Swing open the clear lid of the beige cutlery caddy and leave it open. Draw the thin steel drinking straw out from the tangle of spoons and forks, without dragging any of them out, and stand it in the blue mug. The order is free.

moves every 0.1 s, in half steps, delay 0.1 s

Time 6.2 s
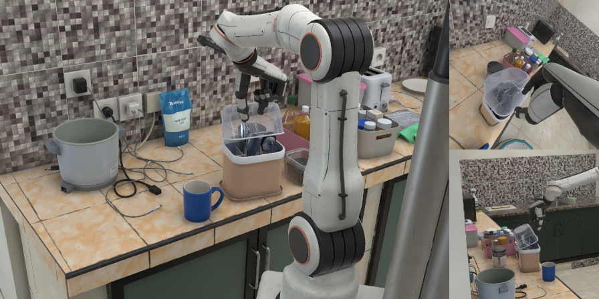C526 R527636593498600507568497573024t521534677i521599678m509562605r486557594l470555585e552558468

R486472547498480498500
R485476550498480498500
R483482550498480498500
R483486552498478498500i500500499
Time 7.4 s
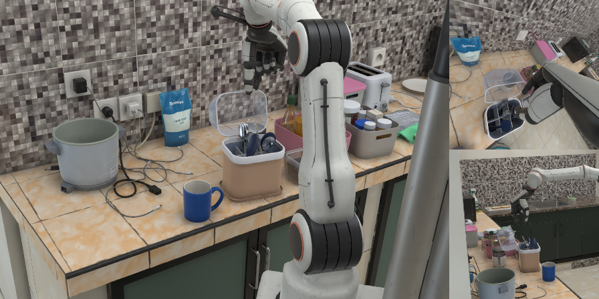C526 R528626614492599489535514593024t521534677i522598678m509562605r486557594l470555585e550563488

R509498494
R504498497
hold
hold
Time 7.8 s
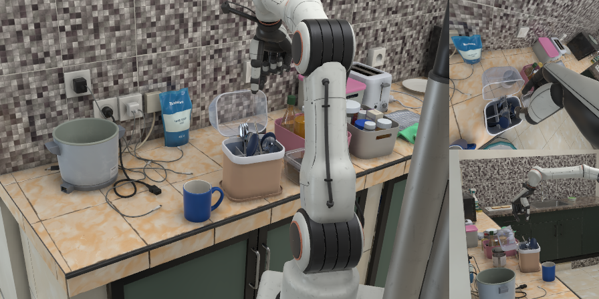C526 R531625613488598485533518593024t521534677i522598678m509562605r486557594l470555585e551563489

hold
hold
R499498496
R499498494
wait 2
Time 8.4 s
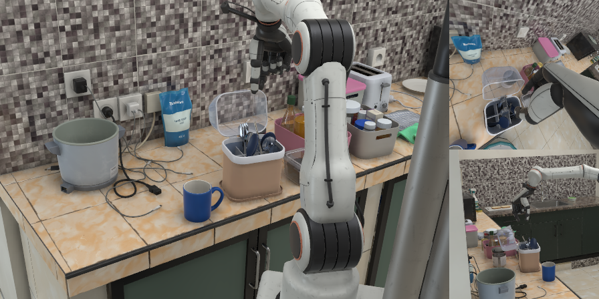C526 R530625613488598486534518593024t521534677i522598678m509562605r486557594l470555585e551563489

hold
R500506498500502500500t500506500i499496500
R500516498t500511500i500490500
R499536496502504498500t500504499i500497499
R497550496503508495500t501514497i502486497m500500497r500500497l500501497
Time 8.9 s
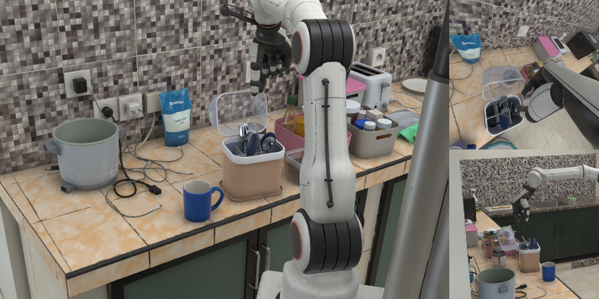C526 R530628613488598486535517592014t521541677i522593678m509562605r486557594l470555585e551563489

R497560496503510495500t500502500i500498500m500500501r500499500l501500500
R497560496503510495500t500501501i499500501m500500501r500500501
R499558496503508495500t499497502i499502502m500500502r500500502
R499552494501506496500t501508498i501492498m500500498r500501499l500500499
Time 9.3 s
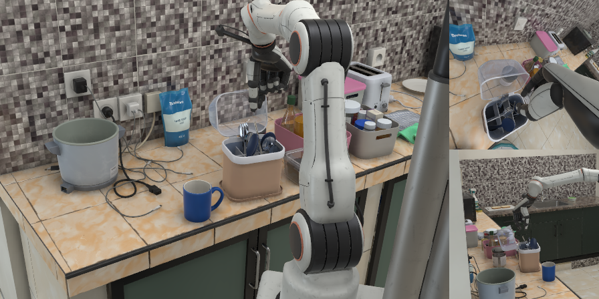C526 R530641613491599488542515590009t521545676i522590678m509562605r486557594l470555584e550563489

R501542494502504498500t500501500i500499500m499500500r499500500l499500500
R501532496t500499500i500500501m500500501r499500500l500500501
R501526496r500500501l500500501
R501522494l501500500
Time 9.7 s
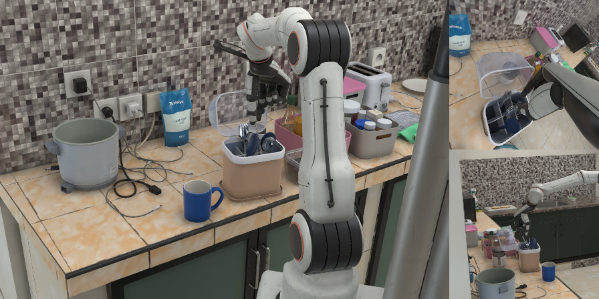C526 R530650613492599489544513589007t522546676i522588678m509562605r485557594l469555585e549563489

R501516496
R501508496
hold
hold
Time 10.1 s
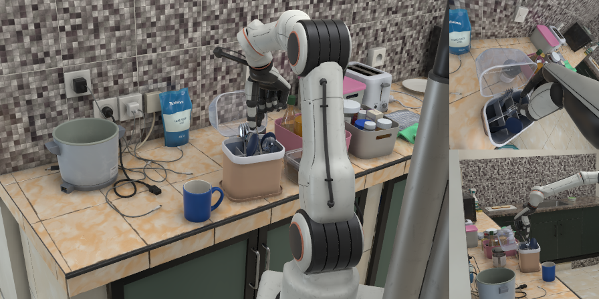C526 R531654612492599489544513589008t521545676i522588679m509562606r486557594l470555585e549563489

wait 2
R500500500
R500500502t500502500i500495499
R500500502t500505500i500493499
hold
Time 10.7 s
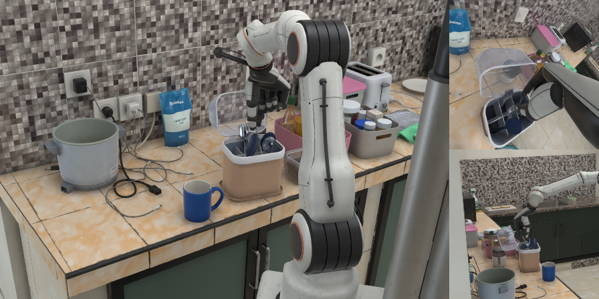C526 R531654613492599489544513589006t521546676i522585678m509562606r486557594l470555585e549564490

Rt500504500i501496500
Rt500504500i501496500
hold
Rt500504500i500496500
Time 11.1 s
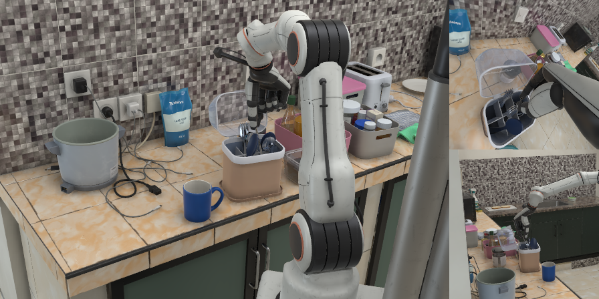C526 R531654613492599489544513589000t522552676i523579678m509562606r486557594l470555585e549564490

Rt500504500i500496500
Rt499500500i500499500
Rt500503499i500497499m500500498r500500498l500500499
Rm500499495r500500496l500501497
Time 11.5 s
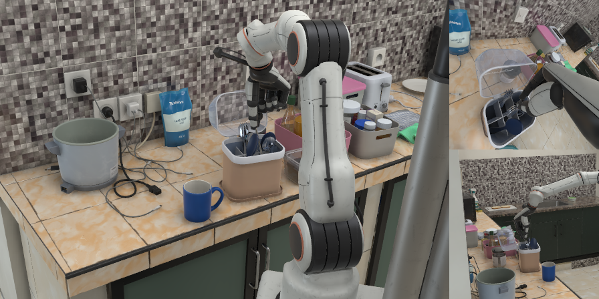C526 R531654613492599489544513589000t521553677i523578678m509562606r486557594l470555585e549564490

R500494498t501505499i501496499r500500496l501500496
R500488498m500500495r500500496l501501496
R498476500502502502500m500500496r500501496l501501497
R496464503503502504500t500504499m500501497
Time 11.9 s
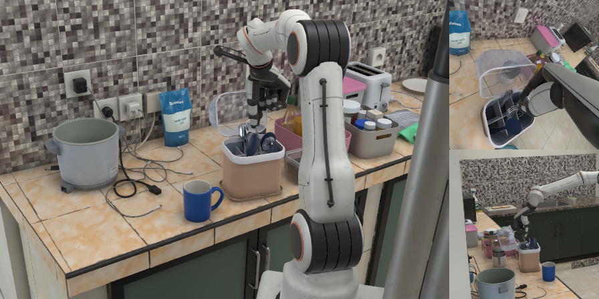C526 R531652613492599490544513589000t521554677i523577678m509561600r486557589l470556580e549564490

R495448507503500504500
R496436509505500503500
R494422509505500505500
R492412510505500507500
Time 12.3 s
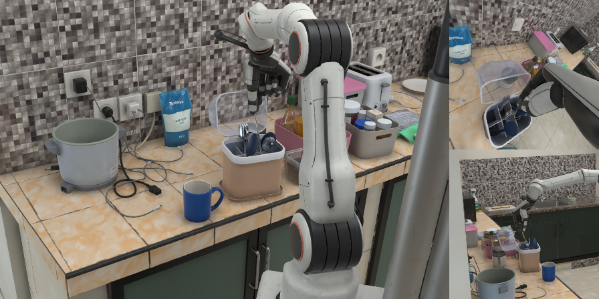C526 R529640615489599493544511589000t521554677i524577678m509562598r486558587l470557579e549563488

R492404512507500507500
R490404512507500507500
R490404512508500509500
R492408512506500509500
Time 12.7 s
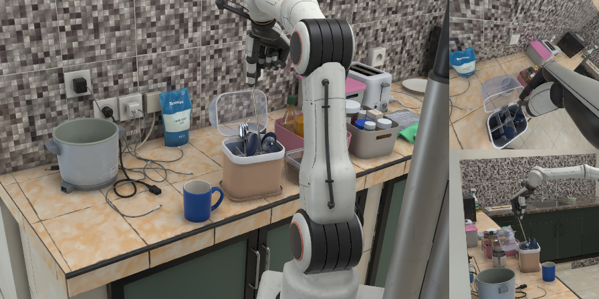C526 R527620619484599498544509589000t521554677i524577678m509562598r486558587l470557579e550563487

R492412512505500507500
R492420510507500507500
R493438507
R496458503503500504500
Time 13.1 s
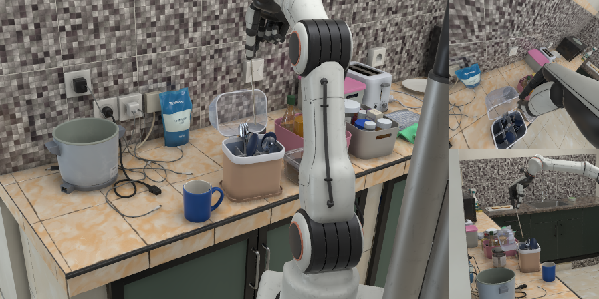C526 R525602621479598503544507590000t521554677i524577678m509562598r486558587l470557579e550564490

R498480500
hold
hold
R494498489
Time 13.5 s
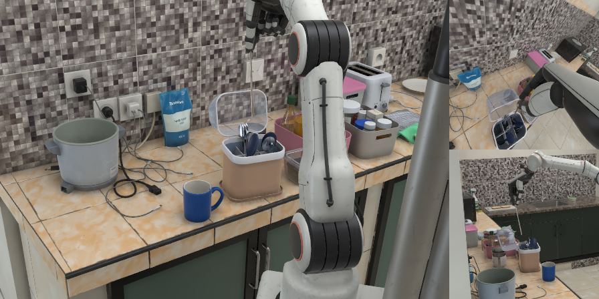C526 R525598622478597503544507590000t521554677i524577678m509562598r486558587l470557579e550564491

R483498477502500500500
R468498457504498497500
R455498441504498497500
R444498429504498497500t502504499m500500499r500501499l500500499
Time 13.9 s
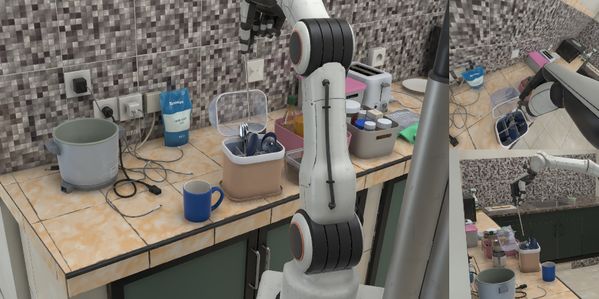C526 R520598616478598505543505590000t521554677i524577678m509562598r486558587l470557579e550562486

R436500420503498495500
R433502415503498495500
R433502415503496495500
R438508418503496495500
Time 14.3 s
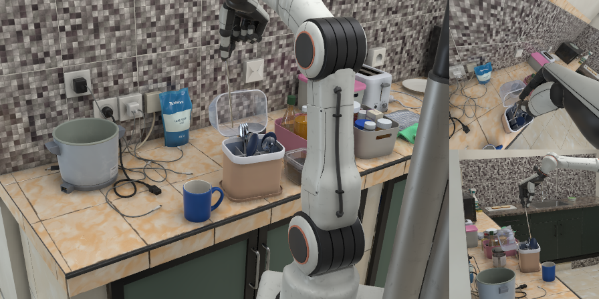C526 R506599599481598508542500591000t522554677i524577678m509562597r486559586l470557578e551559472

R441516425
R447532433500498498500
R450548438500498498500
R455560443502498498500
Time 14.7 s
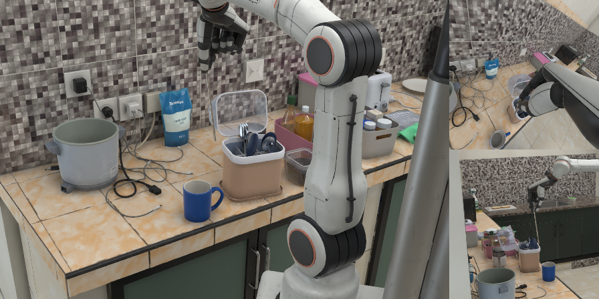C526 R494604584484598511541497591000t522554677i524577678m509562597r486559586l470557578e554557462

R458564447
R465558454500498498500
R470550461
R480536471500498500500
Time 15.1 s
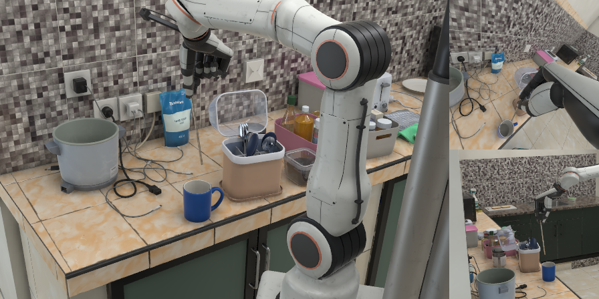C526 R486617573486598513540494591000t522554677i524577678m509562597r486559586l470557578e556557458

R488522482
R495508493
hold
hold
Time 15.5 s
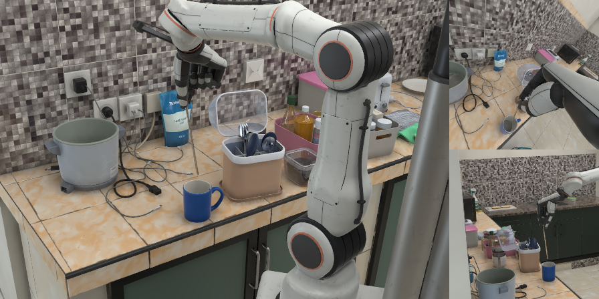C526 R483621570485598513539494592000t522554677i524577678m509562597r486559586l470557578e557557457

hold
hold
hold
hold
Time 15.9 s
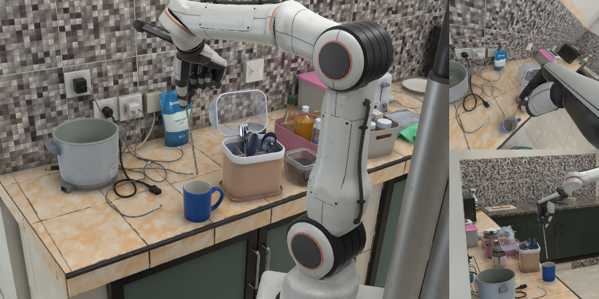C526 R483621570485598513539494592000t522554677i524577678m509562597r486559586l470557578e557557457

R502500502
hold
hold
hold
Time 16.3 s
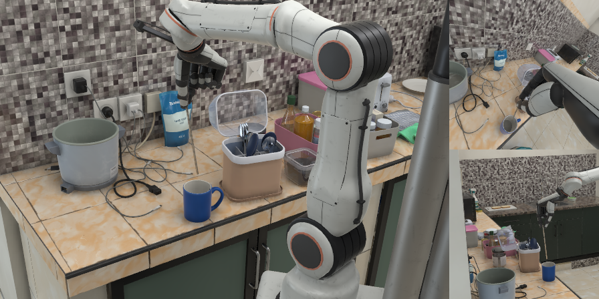C526 R483621570485598513539494592000t522554677i524577678m509562597r486559586l470557578e557557457

R497506496500500498500
R493516495499500494500
R486532492498500490500
R480544493498498488500
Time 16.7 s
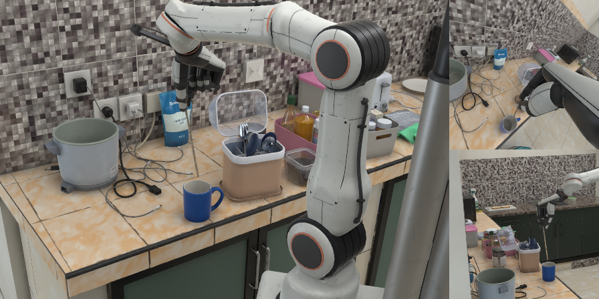C526 R482624570488599512539493592000t522554677i524577678m509562597r486559586l470557578e556557458

R479554496497498486500
R480558502495500487500
R479560506493500485500
R481558508493498485500
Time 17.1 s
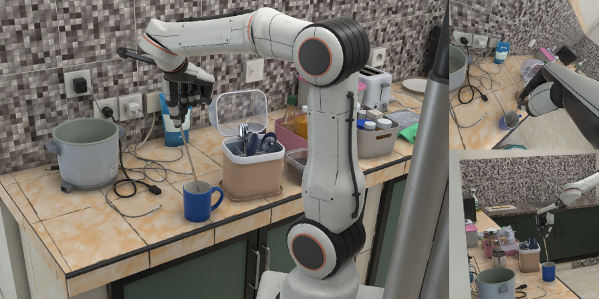C526 R478636569498600509538492592000t522554677i524577678m509562597r486559586l470557578e550558464

R483552507494498487500
R485546505495500487500
R485546505495500487500
R485546505494498489500
